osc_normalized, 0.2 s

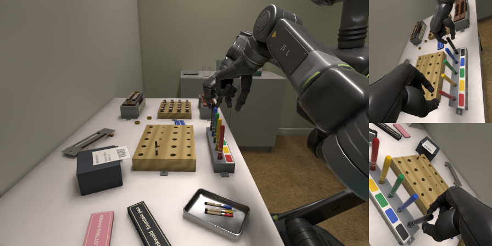R 411 -162 146, -1 0 -100, 91 41 -1, 9, tips 15 30 124, 15 63 126, 7 45 65, -10 42 58, -22 41 52. L 388 78 224, 0 0 -100, -58 81 0, 6, tips 15 -32 125, 15 -61 125, 7 -44 75, -9 -41 66, -21 -39 60. Base. Camera 522 641 402, 1 -92 -39, -100 -1 1

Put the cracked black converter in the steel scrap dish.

[-0.001, 0.003, 0.000, -0.007, -0.008, -0.569, 0.82, 0.000, 0.000, 0.000, 0.000, 0.000, 0.000, -0.006, 0.009, 0.017, 0.001, -0.001, 0.024, 0.005, -0.001, 0.015, 0.000, 0.000, 0.000, 0.000, 0.000, 0.000, 0.88, 0.000, 0.000, 0.000, 0.000, 0.000, 0.000, 0.000, 0.000, 0.000, 0.000, 0.000, 0.000, 0.000, 0.000, 0.000, 0.000, 0.000, 0.000]
